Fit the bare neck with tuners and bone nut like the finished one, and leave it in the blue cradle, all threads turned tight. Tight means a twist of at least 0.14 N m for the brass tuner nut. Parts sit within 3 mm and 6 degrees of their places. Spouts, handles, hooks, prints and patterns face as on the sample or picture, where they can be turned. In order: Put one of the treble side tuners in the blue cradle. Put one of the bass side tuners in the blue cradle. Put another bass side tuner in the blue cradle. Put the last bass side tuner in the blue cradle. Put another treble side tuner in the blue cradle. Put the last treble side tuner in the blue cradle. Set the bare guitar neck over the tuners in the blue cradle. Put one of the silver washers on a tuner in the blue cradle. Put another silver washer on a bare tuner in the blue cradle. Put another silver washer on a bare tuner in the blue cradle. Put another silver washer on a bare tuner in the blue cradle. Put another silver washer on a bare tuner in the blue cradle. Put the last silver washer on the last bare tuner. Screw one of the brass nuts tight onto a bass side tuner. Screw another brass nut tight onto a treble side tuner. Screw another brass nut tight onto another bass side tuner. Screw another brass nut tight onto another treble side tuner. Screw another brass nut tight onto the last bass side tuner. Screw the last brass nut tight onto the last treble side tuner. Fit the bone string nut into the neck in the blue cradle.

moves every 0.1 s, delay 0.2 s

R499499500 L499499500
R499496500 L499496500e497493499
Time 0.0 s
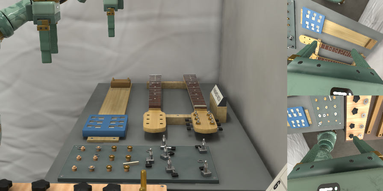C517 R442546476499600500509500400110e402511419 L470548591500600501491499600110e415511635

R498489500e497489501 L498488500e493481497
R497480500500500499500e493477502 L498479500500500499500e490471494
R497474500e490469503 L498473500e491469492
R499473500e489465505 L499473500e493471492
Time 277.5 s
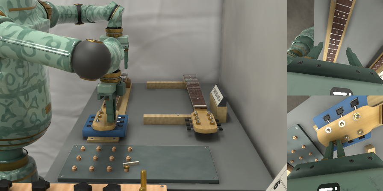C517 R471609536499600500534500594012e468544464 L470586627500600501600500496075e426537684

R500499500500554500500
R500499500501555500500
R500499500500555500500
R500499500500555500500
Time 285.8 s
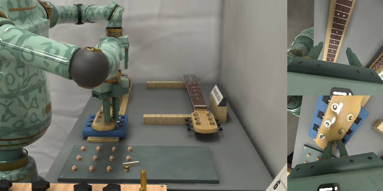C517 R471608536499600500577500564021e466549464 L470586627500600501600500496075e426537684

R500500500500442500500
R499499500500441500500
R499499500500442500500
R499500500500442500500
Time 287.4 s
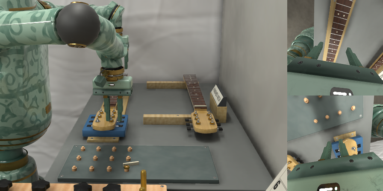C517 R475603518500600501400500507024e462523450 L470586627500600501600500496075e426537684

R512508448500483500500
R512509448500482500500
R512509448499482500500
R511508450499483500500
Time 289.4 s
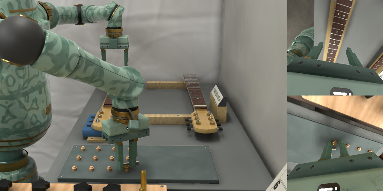C517 R486616471499600500412500452024e440527426 L470586627500600501600500496075e427537684

hold
hold
hold
hold
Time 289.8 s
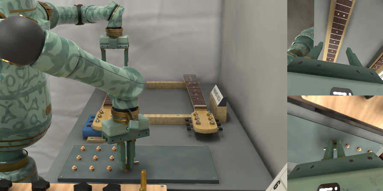C517 R486617471499600500412500452012e440527426 L470586627500600501600500496075e427537684

hold
R499499500500477499500
R499499500500454499500e498501499
R500500500500443500500
R500500500500442500500e501503501
R500500500500441500500
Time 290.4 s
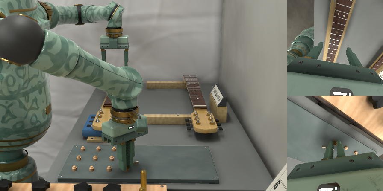C517 R485616471500600500432500427012e440527426 L470586627500600501600500496075e426537684

R499497500500444500500
R499484501500459500500
R498471504500474500500
R492473518500481500500
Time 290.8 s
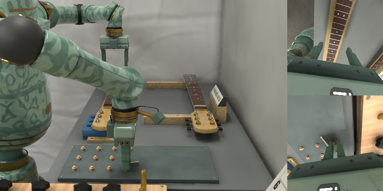C517 R485616471500600501507501400012e440527426 L470587627500600501600500496075e426537684

R486484534499482500500
R483493544499481500500
R482495547500481500500
R481496547501481500500
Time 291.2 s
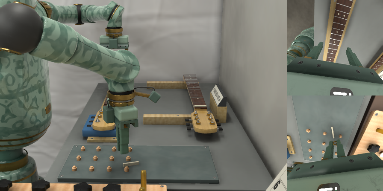C517 R483607478500600500539500408012e441521427 L470586627500600501600500496075e426537684

R480495547501481500500
R480495547501481501500
R481495547500481501500e527491536
R481495547500481500500e526491539
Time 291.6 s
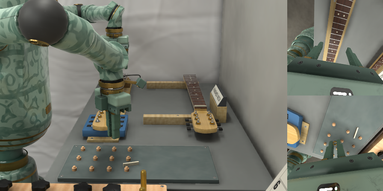C517 R475605498500600500563500422012e451519436 L470586627500600501600500496075e426537684

R481495547501480500500
R481496547501480500500
R481496546501481500500
R483500541500482500500
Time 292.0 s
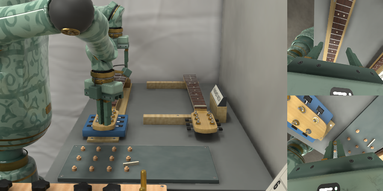C517 R467603517500600500582500443012e462516452 L470587627500600501600500496075e427537684

R486504534500484500500
R492504519501490500500
R497501507
R500500500
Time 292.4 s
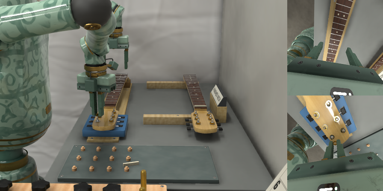C517 R460603534500600499594500466012e469516470 L470586627500600501600500496075e427537684

R500500499500500500500
hold
R500500500
R500505500
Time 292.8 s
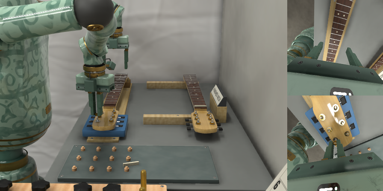C517 R460604536500600501595501470012e469517471 L470586627500600501600500496075e426537684

R501510500
R501511500
R500509500500504500500
R500504500500522500500
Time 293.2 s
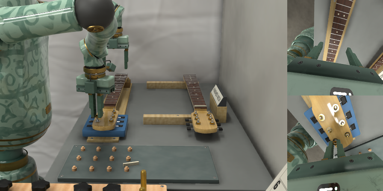C517 R460606536500600500595501470012e470518472 L470586627500600501600500496075e426537684

R500501500500542500500
R500501500500554500500
R500501500501556500500
R500501500501556500500
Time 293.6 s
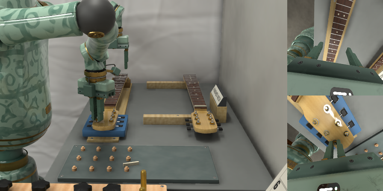C517 R460608536499600500582500443012e470521471 L470586627500600501600500496075e426537684

R500501500500556500500
R500501500500556500500e499521493
R500501500500557500500
R500501500501557500500
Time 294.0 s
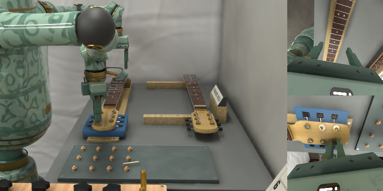C517 R460608536499600500517500401012e470528469 L470586627500600501600500496075e426537684

R500501500501556500500
R500501500500556500500
R500501500500556500500
R500501500500556500500e496522495
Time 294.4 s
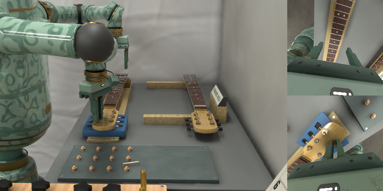C517 R460608536499600501440500420012e469536466 L470586627500600501600500496075e426537684

R500501500500556500500
R500501500500556500500
R499501500501556500500
R499501500501557500500
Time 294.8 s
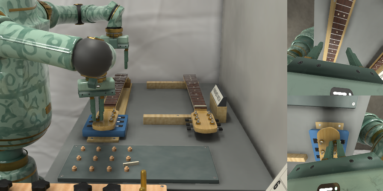C517 R460608536499600500401499487012e468544465 L470586627500600501600500496075e426537684

R499501500500557500500e493524499
R500501500500556500500
R500501500500556500500e495515500
R500501500501556500500e498507499
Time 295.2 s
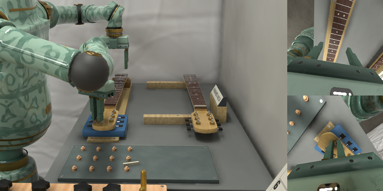C517 R460608536500600500422500562012e466552464 L470586627500600501600500496075e426537684

R500501500500556500500e500501499
R500501500500556500500e500501500
R500501500500556500500e499502500
R500500500501556500500e499502499
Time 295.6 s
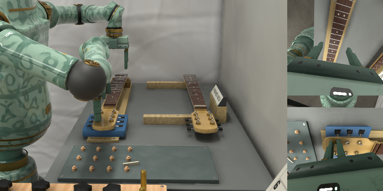C517 R460608536500600501490499599012e465556464 L470587627500600501600500496075e426537684

R500500500501556500500e500500499
R500500500500556500500e500500500
R500500500500556500500e499501500
R500500500500556500500e499503500
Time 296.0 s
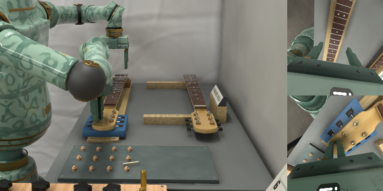C517 R460608536500600501565500576012e464556464 L470587627500600501600500496075e426537684

R500500500501556500500
R500500500501556500500
R500500500500552500500
R500500500500533500500
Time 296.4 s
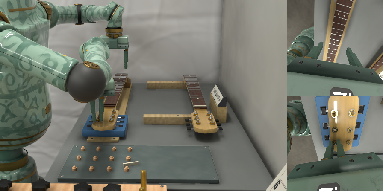C517 R460608536500600500600500506012e464558464 L470587627500600501600500496075e426537684

R500500500500513500500
hold
hold
R500500500500500500510
